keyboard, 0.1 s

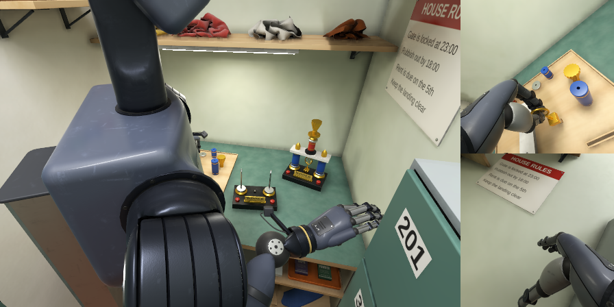R 293 464 379, 81 54 22, 52 -84 14, 96, tips 15 -12 123, 21 106 124, 4 106 125, -13 107 122, -28 104 102. L -183 669 1010, 0 100 0, -22 0 -97, 0, tips 15 -40 124, 23 -53 125, 7 -54 125, -10 -42 56, -22 -41 51. Base. Camera 1602, -1 55 83, 100 1 0

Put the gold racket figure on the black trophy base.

-
